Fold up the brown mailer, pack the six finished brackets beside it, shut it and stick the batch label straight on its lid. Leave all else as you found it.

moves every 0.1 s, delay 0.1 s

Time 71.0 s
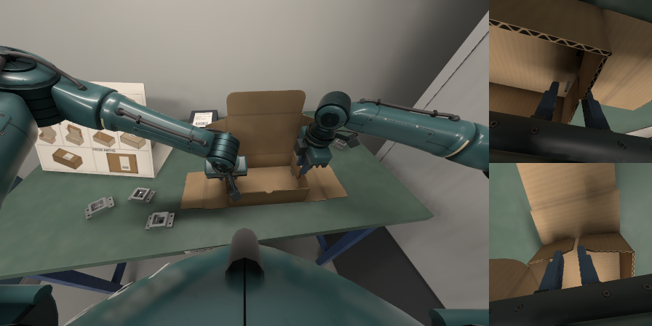C546 R545600334498599515510515402022e609547288 L485610332496592540400500491035e420525304 E500546

L498507489494500499500
L501507492496500500478
L504504497
L505502500
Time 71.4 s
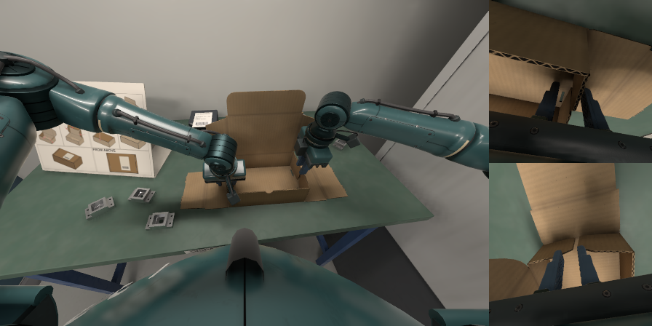C546 R545600334498599515509515402022e609547288 L486613328497594535400500491020e420527305 E500546

hold
hold
L500500501500500500486
hold
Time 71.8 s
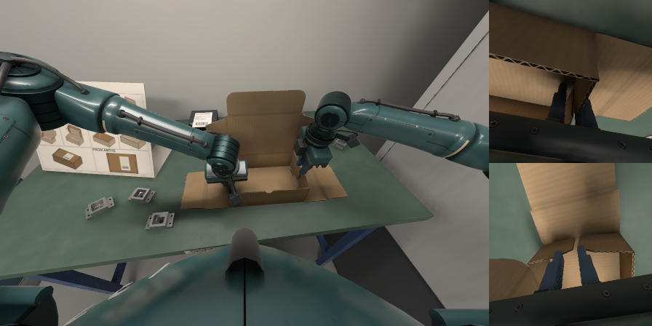C546 R545600334498599515510515402022e609547288 L486613328497594535400500491005e420527305 E500546

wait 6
L500500500
hold
hold
R501496498497507502478
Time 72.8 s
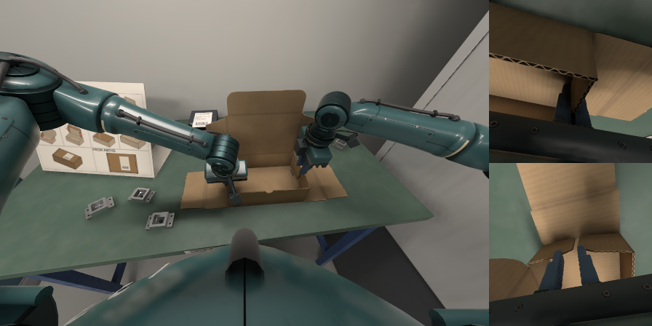C546 R545600334499599515509515402022e609547288 L486612328497594535400500491002e420527305 E500546

R503488496495515503500
R506484496494518504500
R508485497494518505500
R512489498495518504500
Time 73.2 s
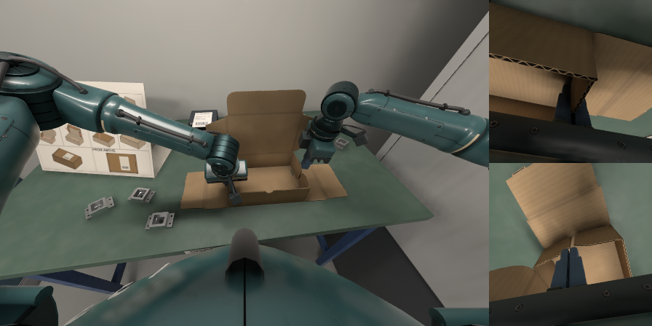C546 R547594332495600507484506401000e611545286 L486612328497594535400500491002e420527304 E500546

R514492498495517504500
R517495498495517504500
R519497499495517505500
R520498499494518505500
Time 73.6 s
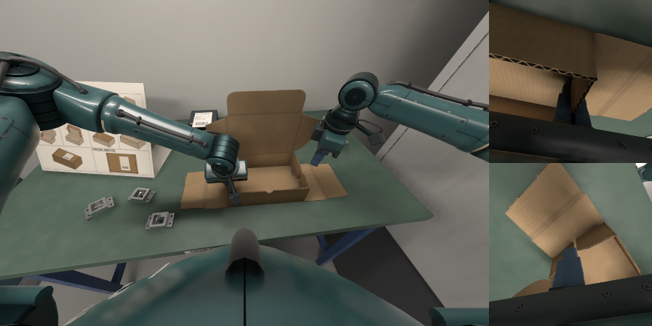C546 R554591331490599502459498409000e615545281 L486612328497594535400500491002e420527304 E500546

R520499500494518504500
R519500501495517504500
R519501502495517504500
R520501503495517504500
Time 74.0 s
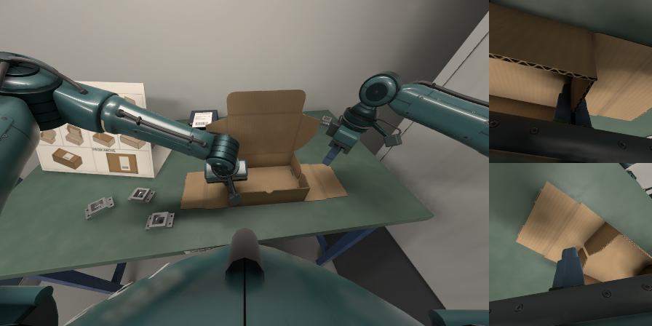C546 R563591332483599497436487424000e619545276 L486612328497594535400500491002e420527304 E500546

R519502503495517504500
R519503504495518504500
R519503506495518504500
R519503506495517505500e505498492
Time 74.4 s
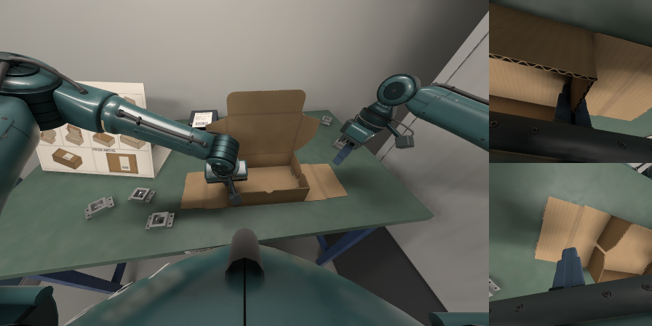C546 R571592333476597495419477446000e622546272 L486612328497594535400500491002e420527304 E500546

R519504505495517505500
R518505505495518504500 L500498500
R516506505495517504500 L500497500
R514507505495517504500 L500497500500500498500
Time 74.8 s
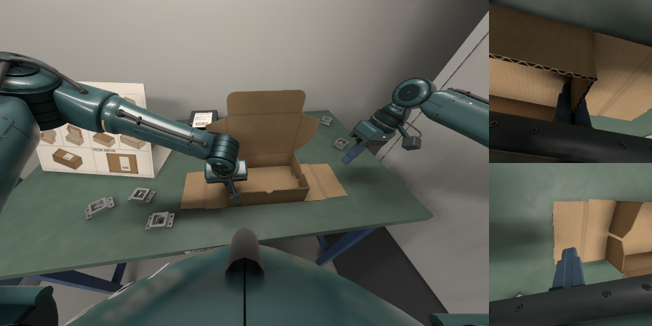C546 R579594336468595495410468470000e624546269 L486612328496594534400500491002e420527304 E500546

R513510504495517504500 L499499500500500495500
R511520504496513503500 L499500500500500494500
R510529504498508502500 L500500499501500494500e490500496
R504534502499504501500e499508501 L500500500501500494500
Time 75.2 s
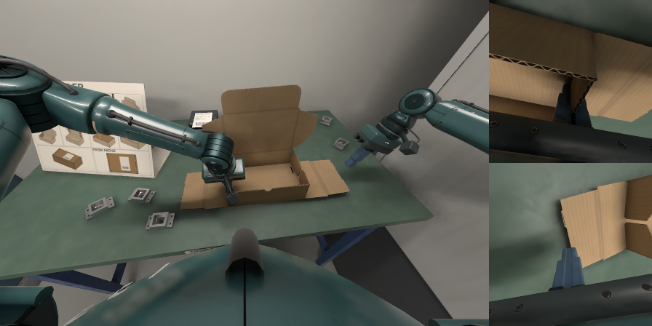C546 R584602337463593497408463491000e624549267 L486611328504594535401507491002e416527303 E500546

R497532500 L499500500500500495500
R486520500 L499500500500500497500
R480508498
R482492498 L501500500500500501500
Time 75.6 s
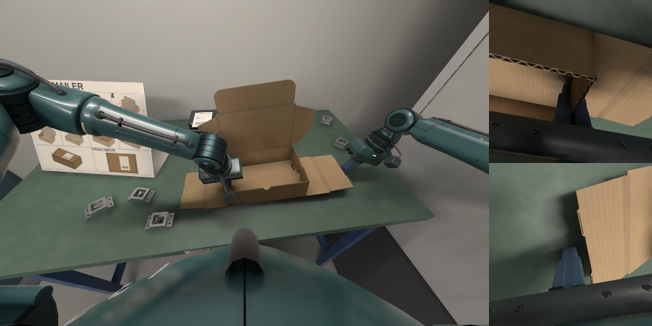C546 R579612337463593497408462492000e623551269 L486611328508593535401512491002e413527302 E500546

R487480499 L501501500500500503500
R486476499 L503500500500499504500
R484477498 L503500500499499504500
R482478498 L502500501499500505500
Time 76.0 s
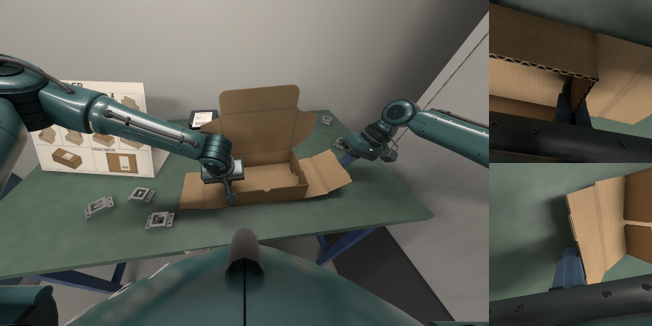C546 R574603337463593497408463492000e623549270 L486612328502594534401505490002e417526303 E500546

R481479498 L501501500500500505500
R480481498
R479482498 L500501500
R478484497
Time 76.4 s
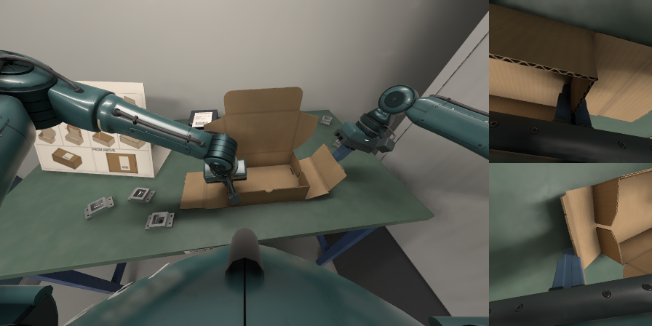C546 R565594336463593497407463492000e622547272 L486612328499594535400502491002e419526304 E500546

R477487497500500500500e495492509
R482489496504501497500e498492504
R488491494507502494500
R491492493509503492500
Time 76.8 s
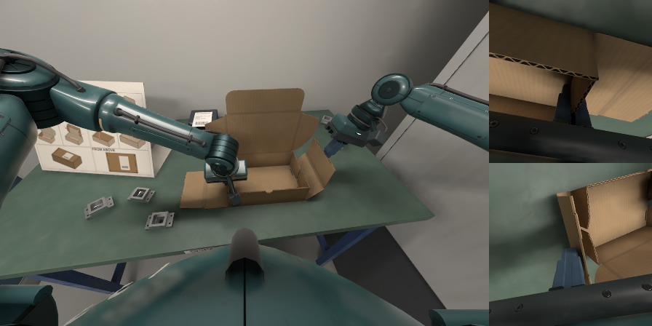C546 R557589334468595503406468491000e621544274 L486612328498594535400501491002e420526304 E500546

R491491493509503492500 L500501500499499501500
R488493493509502493500
R487496493508501493500
R486497493508501493500
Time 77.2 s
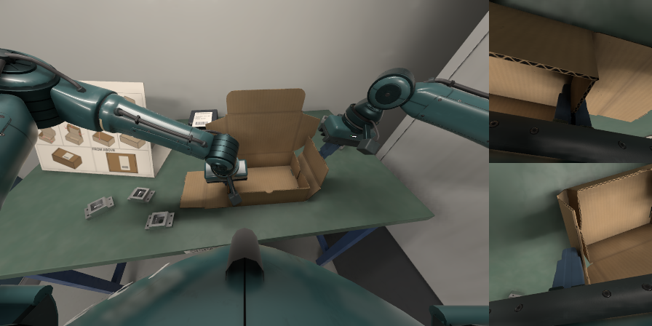C546 R552586331480596518402481491000e621542274 L486612328498594535400501491002e420526304 E500546

R487498493508501492518
R487500495505501489500
R487503498502500487533
R489507499500500491500
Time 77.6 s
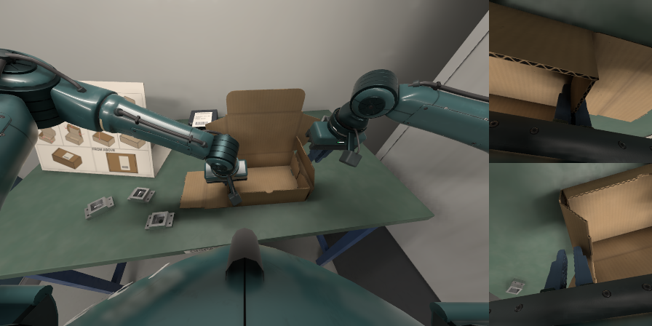C546 R546586329497596526400499491025e616541281 L486612328497594535400501491002e420526304 E500546

R491509499500500497533
R494511499
R495512500
R497508500
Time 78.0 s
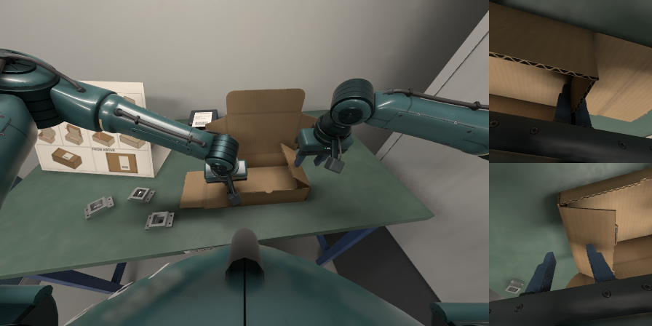C546 R544590329498596526400500491054e613542284 L486612328498594535400501491002e420526304 E500546

hold
hold
R500508503500500500510
R499515506500500500506
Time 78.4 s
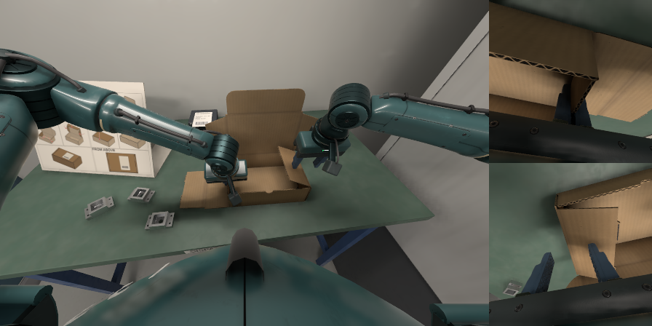C546 R544592329498596526400500491057e613543284 L486612328497594535400500491002e420526305 E500546

R497517508
R494516508500500500488
R492513508
R493512508500501500491
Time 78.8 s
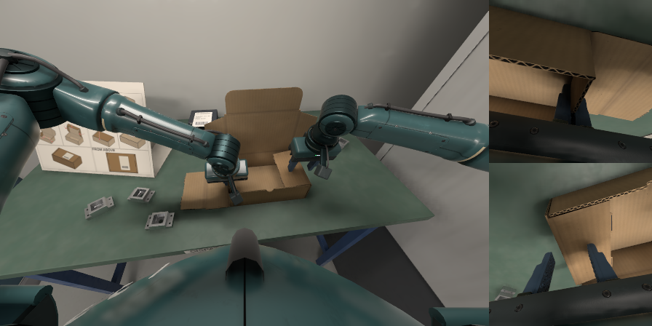C546 R541598332497597526400500491048e610546286 L486612328496593535401500490002e421526305 E500546

R494512508e494501506
R497513509500500499494
R500515509
R502519508500500500491
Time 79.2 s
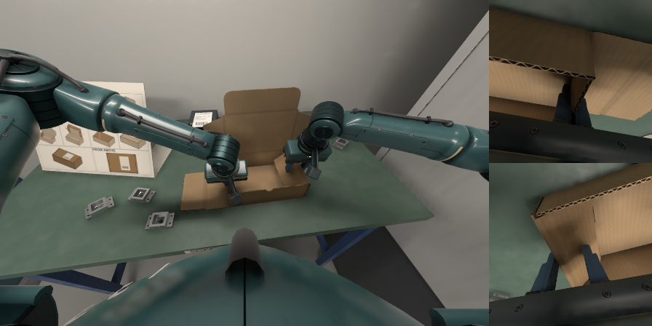C546 R540604336498597525400500491033e608547289 L486612328496594535401500489002e421526305 E500546

R504518506
R504517503
R503510501
hold
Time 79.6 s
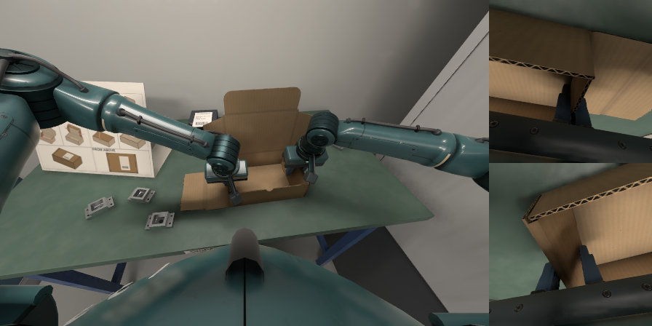C546 R541609337497597526400500491028e608550288 L486612328496594535401500489002e421526305 E500546

R502502500
hold
R502501501501500499492
R502500502506497500500
R502498504512494501486
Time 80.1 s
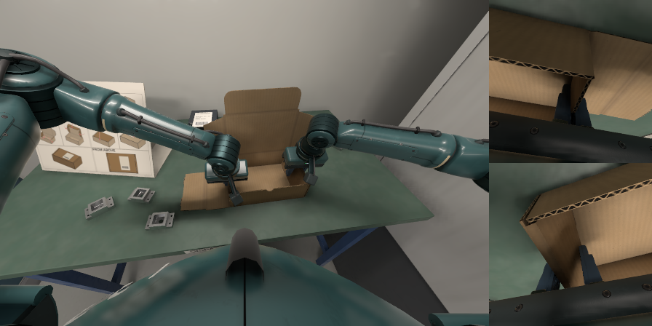C546 R541609337495595531401499487023e609550287 L486612328496594535401500489002e421526305 E500546

R503498504515496501500
R504500503516499500490
R503504503515500500500
R503508503513501501495
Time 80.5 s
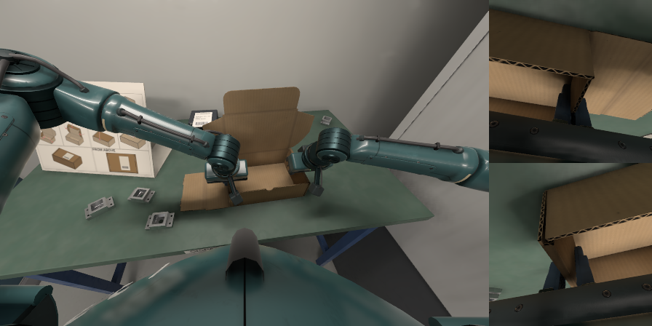C546 R542608338491587549401499484014e615552281 L486612328496594535401500489002e421526305 E500546

R503513502508501500500
R503519502
R503523502
R502524502
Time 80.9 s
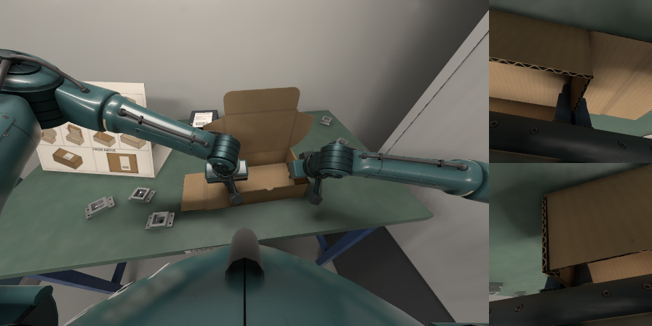C546 R542610339491582557401500484011e616555280 L486612328496594535401500489002e421526305 E500546

R502521501
R503520501498501499494
R503519501498501500494
R502519501498501500495
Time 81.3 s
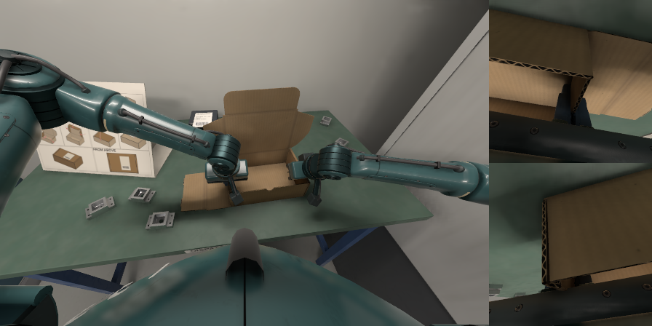C546 R542611339491582556401500484010e616555280 L486612329496594535401500489002e421526305 E500546

R502519501498501499495
hold
R502519502499501500495
hold
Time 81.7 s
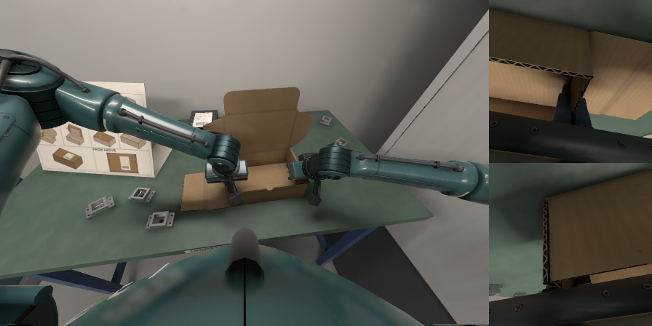C546 R543611339492582556401501484009e615555280 L486612329496594535401500489002e421526305 E500546

hold
hold
hold
L501501500499502499513
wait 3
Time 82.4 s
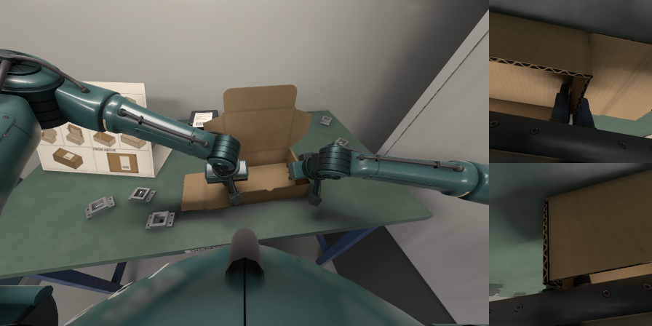C546 R543611339492582556401501484009e616555280 L486612328497594535400500490015e421526305 E500546

R501515501e499503501 L500493501498500499500
R501508502e501498501 L499479498496500496500
R501504501 L495466496495500492484
L489458494493500490500
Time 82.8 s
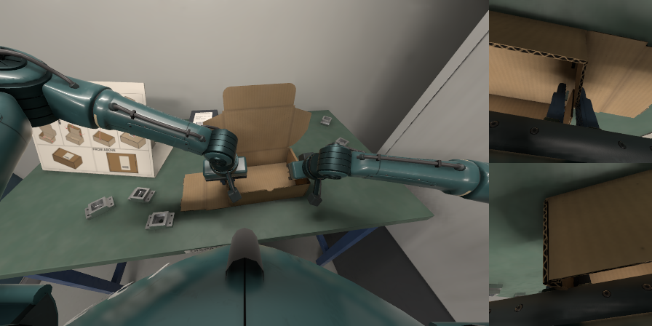C546 R542611339491582556401501484009e615554280 L486606327501595531401504490015e414522301 E500546

R501503502 L477463495492500489500e454489474
L463476497492500489500e446499467
R501502501 L454489498492501489500e444511462
R501500500 L450499498492501489500e449518459
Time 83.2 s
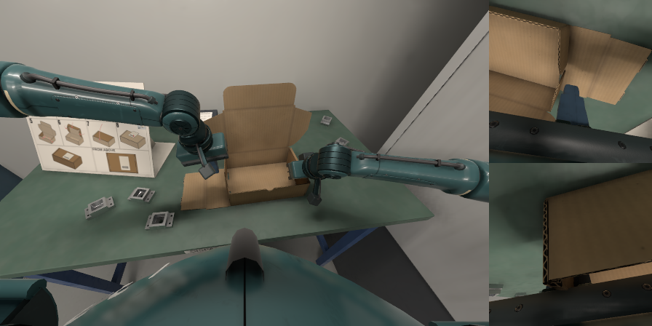C546 R543611339492582556401501485009e615554280 L473592325517596521403519489000e391522287 E500546

R501500500499500502500 L450507495492500490500
R501499500498500504500 L451512493492500490500
R501499501499500505500 L458521493494500491500
R500500501499500506500 L470534496496500493500
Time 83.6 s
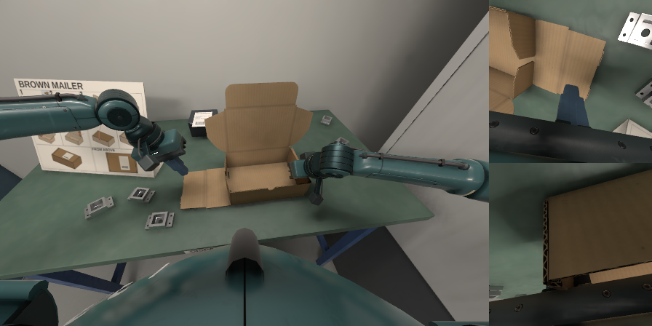C546 R543610339489583555401497485009e617553278 L451595323532594510407534486000e374532269 E500546

R501500500499500506500 L484540498497500496500
R501500500499500505500 L496538500e502509505
R500500500500500504500 L507528501
L517514503
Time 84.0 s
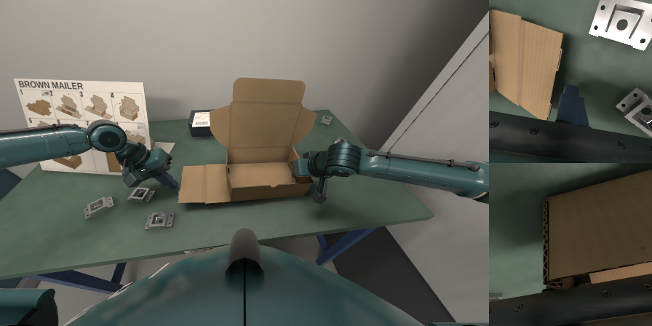C546 R543611339482582554402489485009e619553276 L447612322538592506409538485000e374537269 E500546

R500500500500500500500 L519500503
R500501500500500497500 L515486503
R499502500501500495500 L513478502
R497502499501500496500 L515476502500500500500
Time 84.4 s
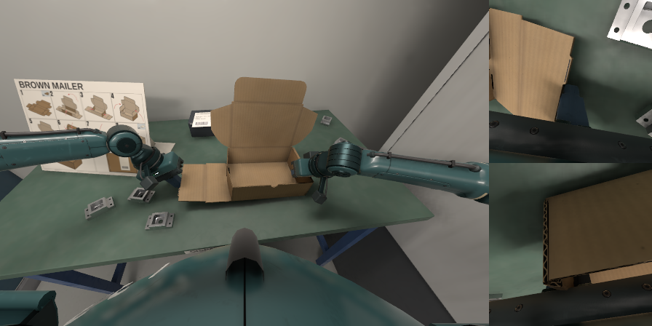C546 R544611339485582555401492485009e618554277 L453609323537593507409538485000e377536274 E500546

R497502499500500496500 L516478502
R498503499500500495500 L518479503
R498503499500500496500 L519480503e511487512
L520481503
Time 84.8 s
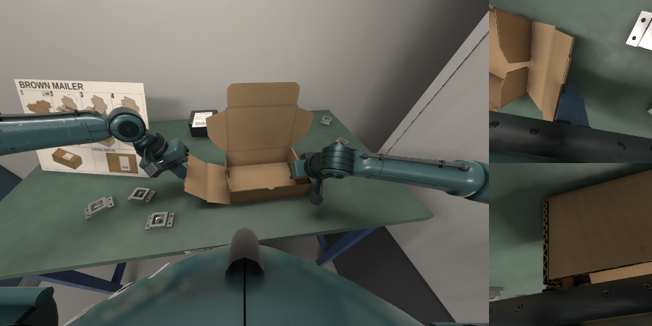C546 R543611339491582556401500485009e616554279 L461598324537593506409538485000e380531278 E500546

L521484503
L523486504
L520488503502499503500
L515490500505498507500
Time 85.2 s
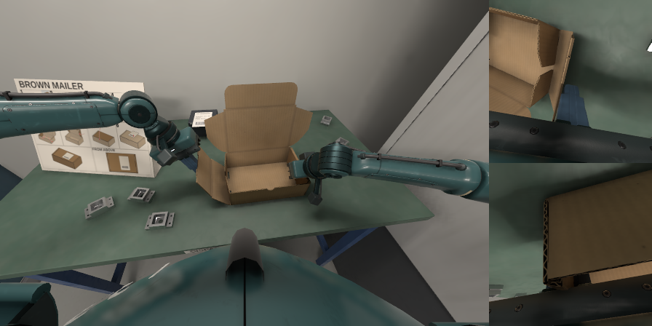C546 R543611339491582556401500485009e616554280 L469592326536593507408537484000e386527284 E500546

L512490497507498509500
L510490496507497510500
L511492496507497510500
L514495497506498510500
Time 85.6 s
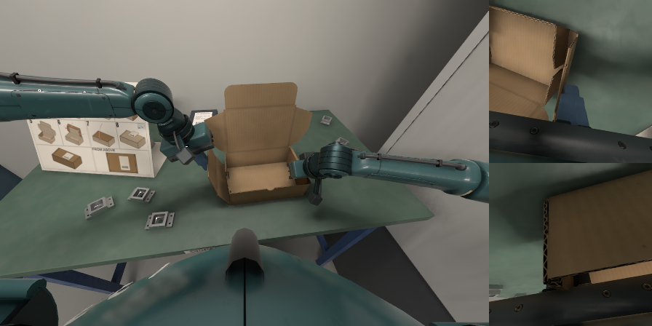C546 R543611339491582556401500485009e616554279 L474588324523596517405526484000e394519289 E500546

L515497497506498509500
L515497497507498509500e530482512
L514498498504499511518e533482512
L514500500500500513500
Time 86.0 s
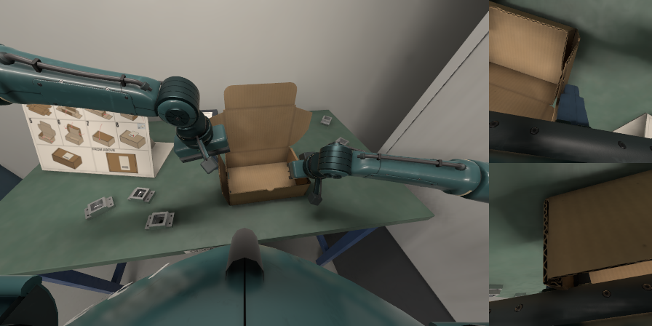C546 R543611339491582556401500484009e616554280 L481586323508596527402513483000e407512294 E500546

L512505501498500511534
L511508502
L508511501500500501534
L505513501
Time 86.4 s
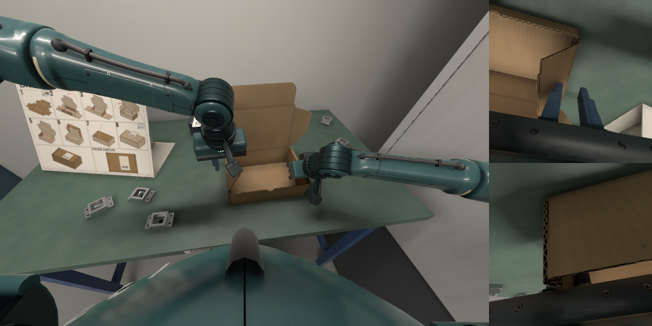C546 R543610339492582556401501484009e615554280 L486588324496597526401500483033e418511299 E500546

L503511501
hold
hold
L501501500
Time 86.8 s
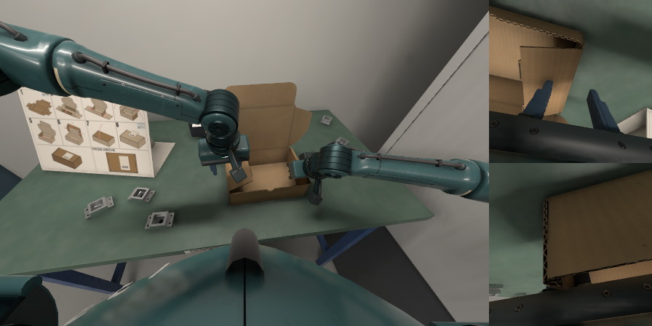C546 R543610339492582556401501485009e616554280 L486592324495596526401500483053e419512300 E500546

hold
L501504502499501500511
L501511506499502500500
L501516510500501500504
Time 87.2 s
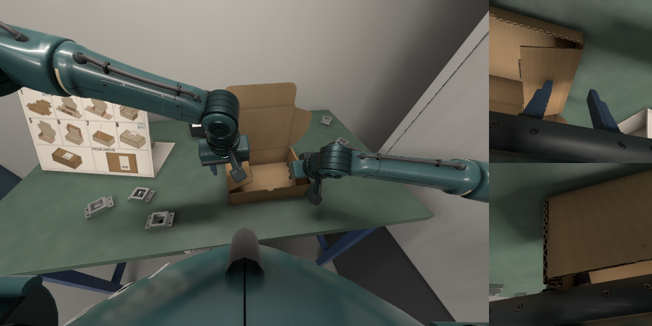C546 R543610339492582556401501485009e615554280 L486593324495597525401500484060e419513300 E500546

L503516511
L505515510500500500485
L506513510
L503512510500500500491e508505504
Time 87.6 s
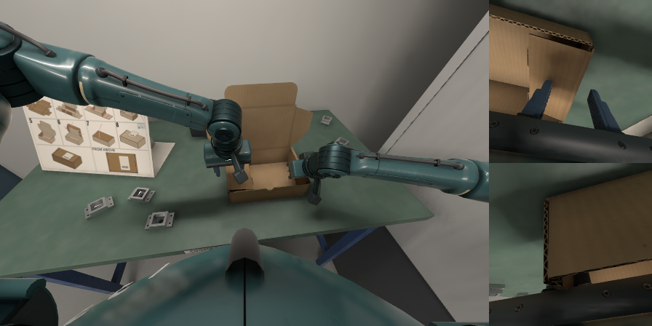C546 R543610339493583556401501486009e615554280 L489599328496597525401500485048e422518303 E500546

L501513510
L498515509501500500494
L496518508
L495518507500499500492
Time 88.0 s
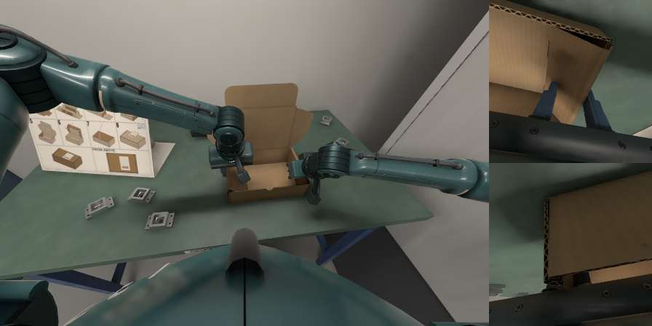C546 R543611339493583556401501486009e615554280 L489605332497597526401500485036e423521304 E500546

L494517504
R499503499 L496514502
L497508501
hold
